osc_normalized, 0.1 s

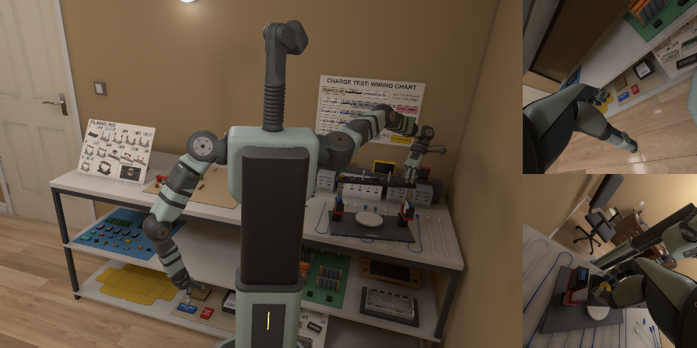R 311 -602 1005, 0 1 -100, -75 66 0, 18, tips 23 26 103, 20 56 104, 4 58 105, -9 36 47. L 167 303 528, 1 -2 -100, -100 0 -1, 81, tips 13 10 103, 18 -89 104, 3 -90 105, -11 -90 102. Base. Camera -1050 79 1620, 91 -4 -40, -3 -100 3

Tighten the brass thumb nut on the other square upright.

[-0.001, 0.003, 0.001, 0.000, 0.000, 0.000, 0.42, -0.001, -0.009, 0.000, -0.003, 0.008, 0.001, 0.000, 0.009, 0.000, 0.000, 0.000, 0.000, 0.000, 0.000, 0.000, 0.000, 0.000, 0.000, -1.00, 0.000, 0.000, 0.000, 0.000, 0.000, 0.000, 0.000, 0.000, 0.000, 0.000, 0.000, 0.000, 0.000, 0.000, 0.000]
